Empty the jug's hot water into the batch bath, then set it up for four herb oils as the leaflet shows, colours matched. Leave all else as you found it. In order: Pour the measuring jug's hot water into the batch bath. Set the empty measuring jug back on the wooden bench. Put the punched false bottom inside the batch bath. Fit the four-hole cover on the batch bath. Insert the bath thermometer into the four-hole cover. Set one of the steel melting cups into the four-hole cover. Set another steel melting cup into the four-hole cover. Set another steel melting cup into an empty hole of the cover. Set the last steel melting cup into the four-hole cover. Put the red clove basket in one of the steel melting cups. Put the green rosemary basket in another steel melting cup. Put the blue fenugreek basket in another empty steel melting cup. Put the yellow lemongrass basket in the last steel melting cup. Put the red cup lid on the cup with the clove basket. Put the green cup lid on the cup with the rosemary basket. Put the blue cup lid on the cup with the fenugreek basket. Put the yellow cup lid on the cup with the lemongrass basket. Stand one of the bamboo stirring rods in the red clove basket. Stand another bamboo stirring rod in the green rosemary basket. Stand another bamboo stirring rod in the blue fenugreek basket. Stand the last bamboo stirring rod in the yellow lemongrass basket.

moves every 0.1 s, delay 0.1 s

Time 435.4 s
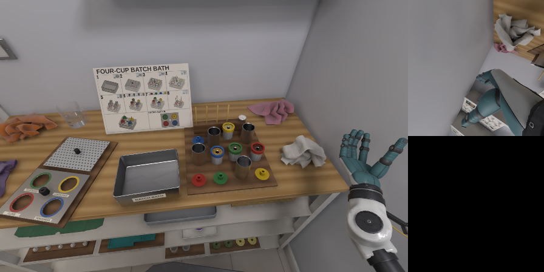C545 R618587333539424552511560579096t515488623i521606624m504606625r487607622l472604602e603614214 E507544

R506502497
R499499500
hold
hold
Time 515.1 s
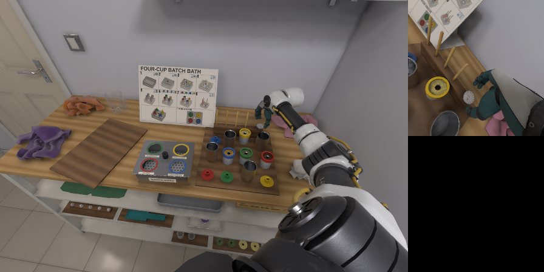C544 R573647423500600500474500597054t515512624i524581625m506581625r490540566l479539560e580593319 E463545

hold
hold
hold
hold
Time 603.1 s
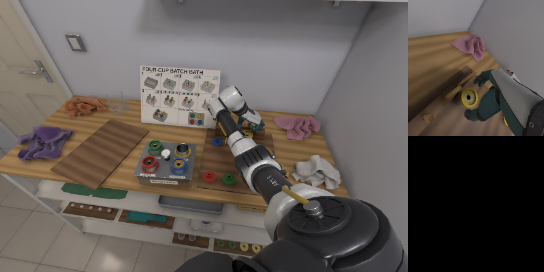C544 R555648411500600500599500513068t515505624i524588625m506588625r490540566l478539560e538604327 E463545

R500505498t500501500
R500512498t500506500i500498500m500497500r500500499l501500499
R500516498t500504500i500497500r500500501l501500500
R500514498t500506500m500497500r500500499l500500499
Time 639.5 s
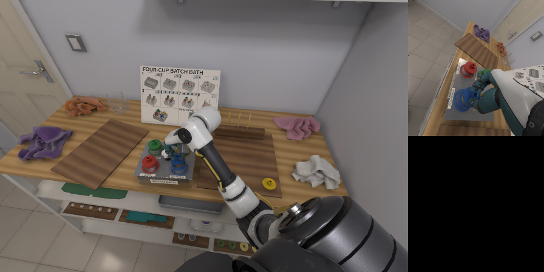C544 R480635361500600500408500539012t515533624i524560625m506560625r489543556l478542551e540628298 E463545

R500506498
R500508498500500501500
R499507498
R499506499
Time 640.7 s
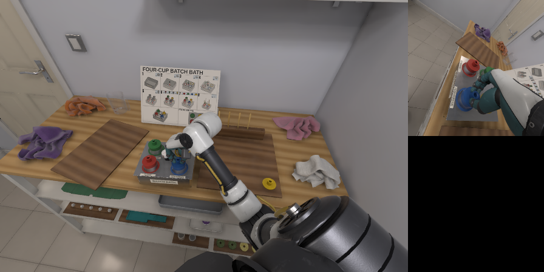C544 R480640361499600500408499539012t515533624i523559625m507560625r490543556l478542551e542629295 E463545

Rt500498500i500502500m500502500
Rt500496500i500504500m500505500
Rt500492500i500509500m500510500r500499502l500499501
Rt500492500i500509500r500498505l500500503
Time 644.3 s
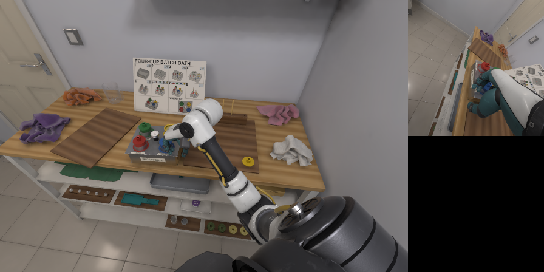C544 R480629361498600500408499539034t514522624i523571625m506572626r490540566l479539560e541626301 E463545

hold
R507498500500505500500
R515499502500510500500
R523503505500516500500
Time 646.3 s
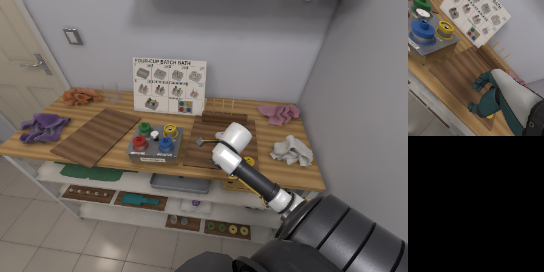C544 R521644372499600500493499600034t514522624i523571625m506572626r490540566l479539560e575620290 E463545

R524509506500521499500
R525509506500521499500
R526510506500521500500
R526510507500521500500
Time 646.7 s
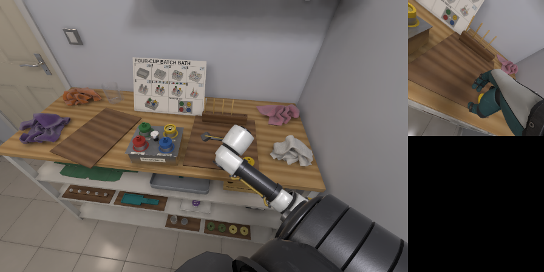C544 R532649375500600500522500597034t514522624i523571625m506572626r490540566l479539560e577620290 E463545

R527510507500521499500
R527510508500520499500
R527509508500520499500
R525509507500519500500
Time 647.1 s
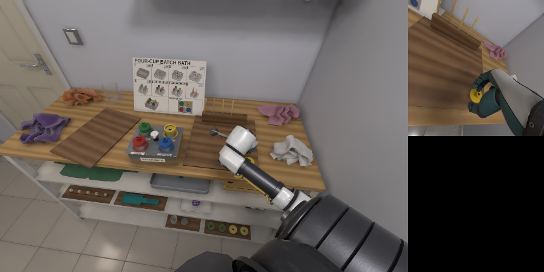C544 R542653378500600500549500587034t514522624i523571625m506572626r490540566l479539560e578618292 E463545

R523508506500517500500
R518507504500513499500
R513504503500509499500
hold
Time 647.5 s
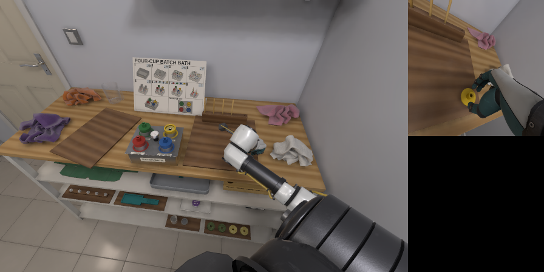C544 R552657381500600500567500574034t514522624i523571625m506572626r490540566l479539560e579617294 E463545

R502499500500502500500
hold
hold
hold
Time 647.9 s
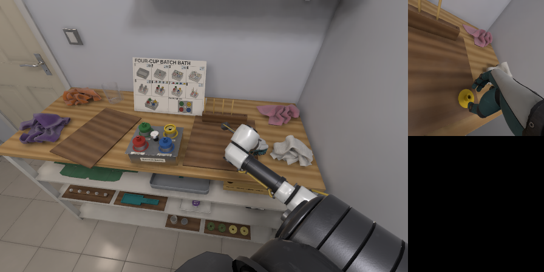C544 R554658381500600500571500571034t514522624i523571625m506572626r490540566l479539560e579616294 E463545

hold
hold
R499506500t501503500i500499500m500498499
R499514500t501507499i500497500m500496499r500500498l500500498
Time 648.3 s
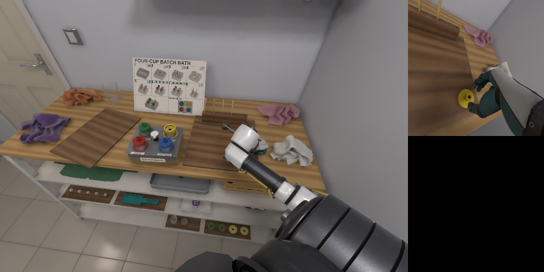C544 R554658381500600500571500571034t514522624i523571625m506572626r490540566l479539560e579616294 E463545

R499518499t501501500i500499500m500499500r500499500l500500499
R499516499t501505499i500497499m500497499r500500499
R499510499t500499500i500499500m501500500r500500501l500500501
Rt500506499i500497499m500497499r500501499l500500499
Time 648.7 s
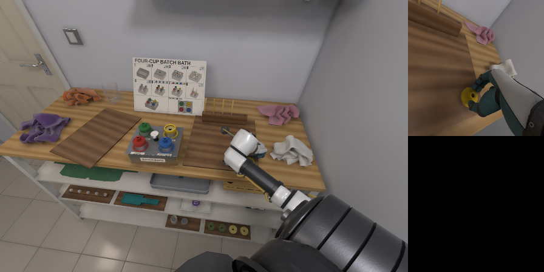C544 R554664381500600500571500571028t515526624i523569625m506569625r490540565l479539559e576619292 E463545

R499499500t500510498i500495499m500496499r500500497l501500497
Rt499501501i500497501m500497501r500500501l500500501
Rt499499501m500497501
Rt500494502i500498501m500498501l500500502
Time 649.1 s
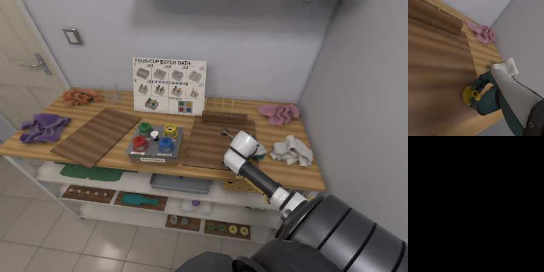C544 R554665381500600500571500571017t515533623i524565624m506565624r490540563l479539557e575620292 E463545

Ri500494500m500496500
Rm500495500
Ri500494500
Rt500499500i500494500m500495500
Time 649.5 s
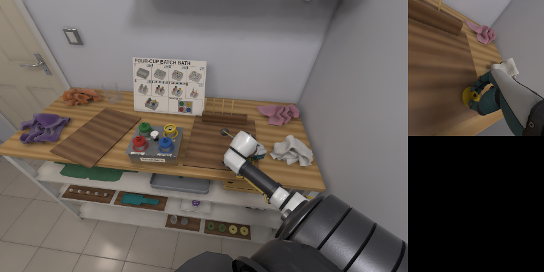C544 R554665381500600500571500571018t515528625i524561626m506562625r490540566l479539560e575620292 E463545

Ri500494500m500495500
Ri500499499m500495500
Rm500495500
Rt500503500i500499500m500499500
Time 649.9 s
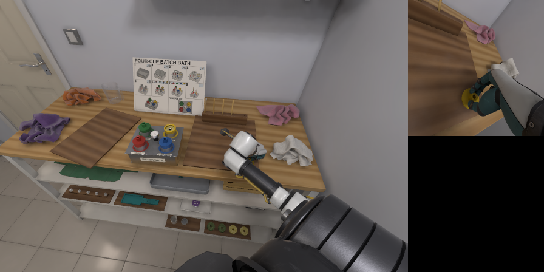C544 R554665381500600500571500571015t515526625i524556626m506556625r490540566l479539560e575620292 E463545

Rt500509498i499495499m500498498r500500499
Rt501514497i499492499m500497498r500500497l501500497
Rt501511497i499494498
R498496500t501512497i499493498m499496498r500500497
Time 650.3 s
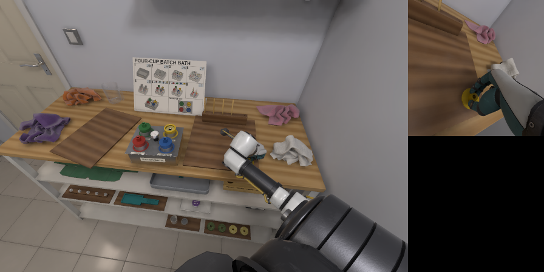C544 R554665381500600500571500571013t515527625i524555626m506555625r490540565l479539559e575620292 E463545

R495484501500499500500r500500497l501500497
R488472503500498500500
R472469508500495500500i498493497m500495498r500500497
R455475513500493500500r500500497l500500498
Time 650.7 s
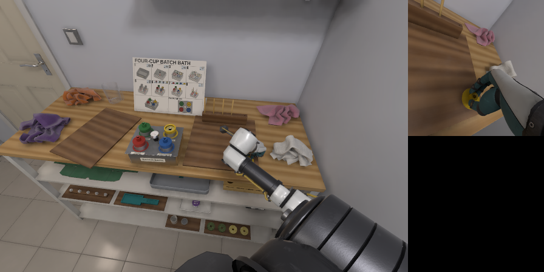C544 R552660382500600500570500572011t515529624i525555626m506555625r490540561l479539555e575619293 E463545

R445480517500491500500l500500498
R442482519500491499500t501512497r500501497l500501498
R442482519500491499500
R442483518500490500500i498493498l500501499
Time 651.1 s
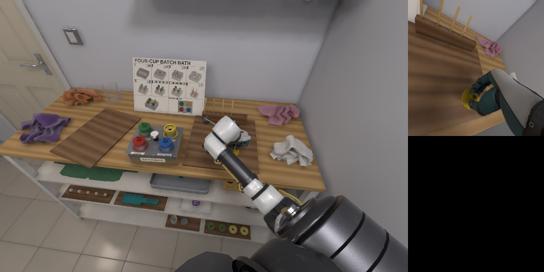C544 R534652388500600500562500579011t515529624i524554626m506555625r491540558l479539553e555625299 E463545

R444482518500490500500t501513497r499501499l500501499
R444482517500490500500i498492497
R444482517500491500500r499501499l500501499
R443483517501491501500m500494497r500502499
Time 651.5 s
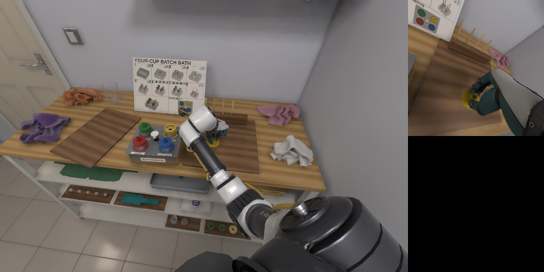C544 R512645395501600500551500586011t515529624i524555626m506555625r490541557l479541551e531624305 E463545

R444482517501491501500t501513496
R445482517501490500500t501514496l500501500
R445482517500490500500i497492497
R445483516500491500500
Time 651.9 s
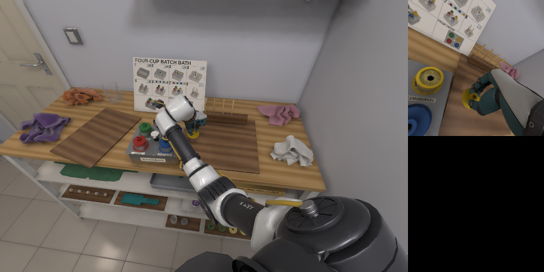C544 R490639402501600500540500592011t515529624i525554626m506555625r490543556l478541551e512616310 E463545

R450483515501492500500
R456487512501493501500
R469496509501495501500
R481504504500496501500
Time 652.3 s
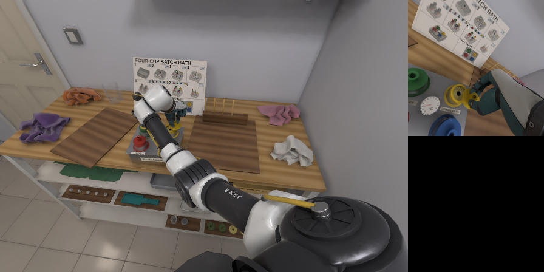C544 R470634409501600500529500596011t515529624i524555626m506555625r490543556l478542551e499603315 E463545

R493506501
hold
hold
hold
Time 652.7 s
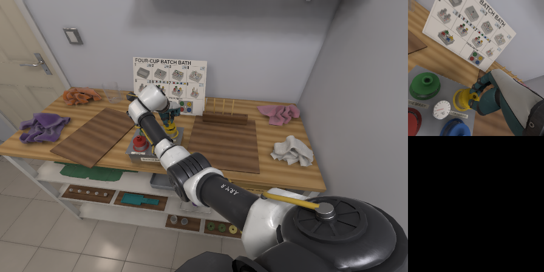C544 R465636411500600500525500597011t515529624i524555626m506555625r490543556l478542551e496600316 E463545

hold
hold
hold
hold
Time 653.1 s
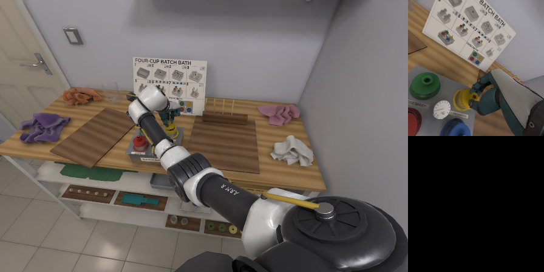C544 R465636411500600500525500597011t515529624i524555626m506555625r490543556l478542551e496600316 E463545

hold
R500497498
hold
hold
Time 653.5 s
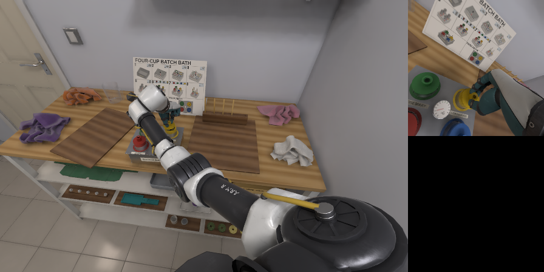C544 R465636410500600500525500597011t515529624i524555626m506555625r490543556l478542551e496600316 E463545

R500498498
hold
hold
R501501500503501500500
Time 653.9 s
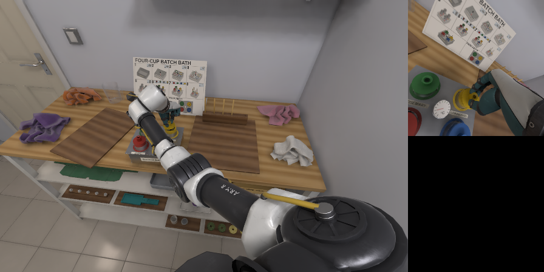C544 R465636410500600500525500597011t515529624i524555626m506555625r490543556l478542551e496600316 E463545

R502504501505501501500
R502507501t499514496i498491496
R501506501503500501500
R501506499
